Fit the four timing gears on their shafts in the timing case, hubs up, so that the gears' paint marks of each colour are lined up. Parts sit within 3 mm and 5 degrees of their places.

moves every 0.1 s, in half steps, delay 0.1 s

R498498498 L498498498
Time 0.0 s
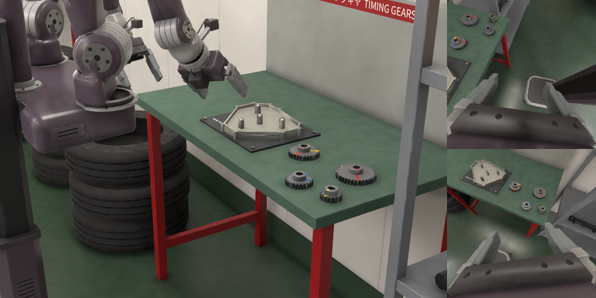C523 R505617602544573553587481454094e453512573 L447638684545574450422506438094e412529698

B504499499
B513498497
L502500500 B525496495
B538494493
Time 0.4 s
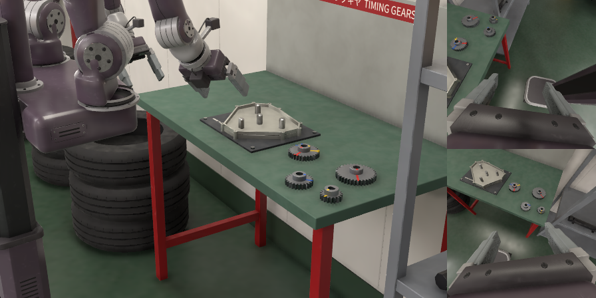C523 R507617603545572553586480454094e455512573 L449637684546573450422506438094e415529699

B548493491
R511504505 B556492489
B560491488
B562490488
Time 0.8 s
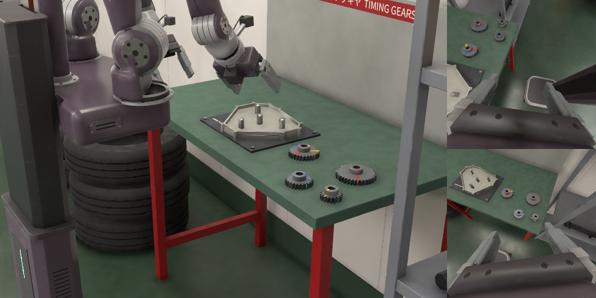C523 R530618611546573551585481451094e477512583 L476638695543574448420506441094e442529710

L498498498 B560490489
B555491489
B548492490
B538494492
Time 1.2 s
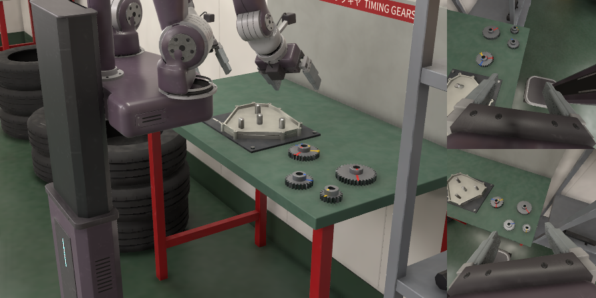C523 R553618618547573549583481448094e498512591 L501638703541574447418505443094e467529719

B527496495
B514498498
hold
hold
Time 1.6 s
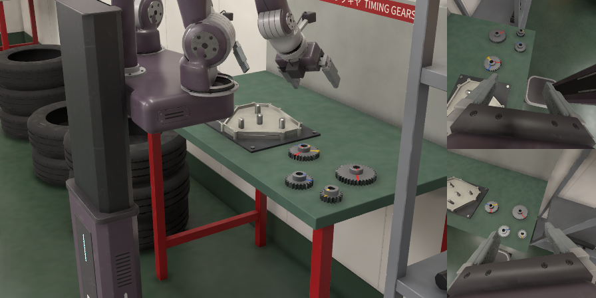C523 R560618620548573549583481447094e504512594 L509638705541574446417505444094e474528722

hold
hold
hold
hold
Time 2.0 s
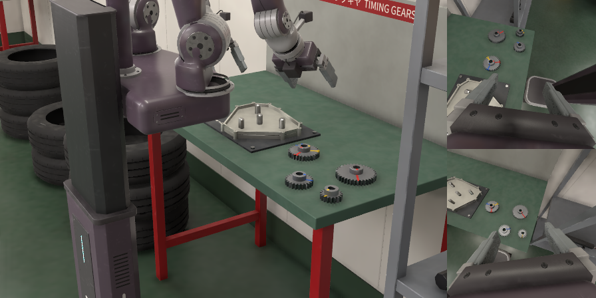C523 R559617619548573549583481447094e505512594 L508638705541574446417506444094e474529722

hold
hold
R497498494500502500500 L498500496500502500464
R504498478500510500500 L510508481500508500500
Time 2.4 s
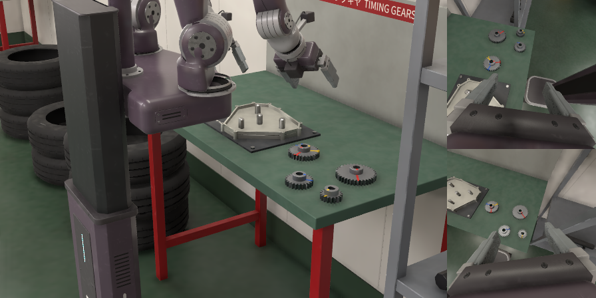C523 R559617619548573549583481447094e505512594 L508638705541574446417506444094e474529722

R513498457500518500500 L526518463500514500500
R517500435500526500500 L543530442502516502500
R519500420500534500500 L554538427502514502500
R514500411500538500500 L563544416502512502500
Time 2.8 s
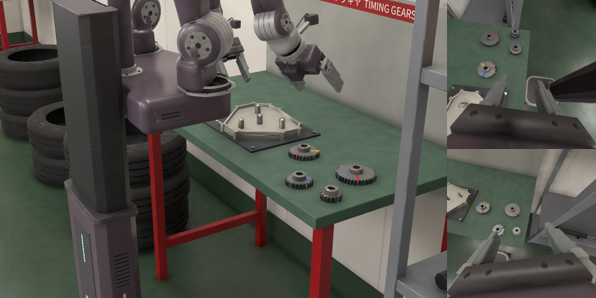C523 R562617609555573541574481435094e504512592 L515643696535574443412505453058e483532719

R508500412500536500500 L568546411502512502500
R500500426498532500500 L568548409502510502500
R496500441498526500500 L570550409500508502500
R496498467 L570550411500504500500
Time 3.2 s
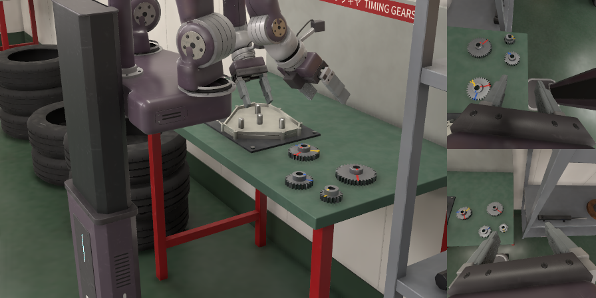C523 R563618592563573527556481419094e504512590 L530653677528576441408503461058e500541708

R499498488 L570548411500502500500
L572548411
L572550413502498500500
L572550413502494500500
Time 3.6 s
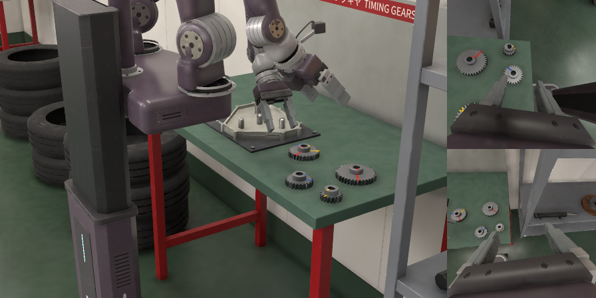C523 R563618589564573524553481418094e503512589 L546664658525576440407501463058e513552692

L572550411500492500500
L572552413500492500500
R496498502 L571552417500490500500
L565550425500490500500
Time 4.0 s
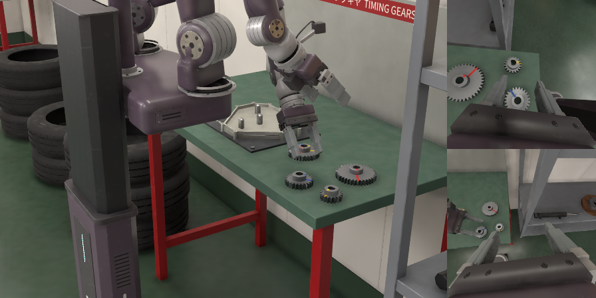C523 R563618589564573524553481417094e503512589 L562676639527577442409500459058e521565676

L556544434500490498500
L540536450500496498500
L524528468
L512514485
